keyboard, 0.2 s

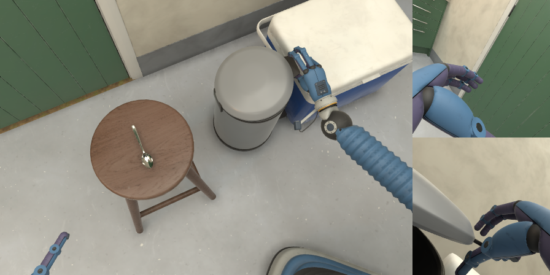R 275 994 550, -31 52 80, -23 -86 46, 67, tips 15 1 143, 24 83 142, 6 83 142, -9 31 70. L -329 661 14, -7 29 96, 100 3 6, 116, tips 15 27 139, 23 -111 142, 6 -111 142, -11 -111 137. Camera 1395, 0 95 30, 100 0 0

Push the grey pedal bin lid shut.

R> d4 f17 s1 i1 e1 j2 x1
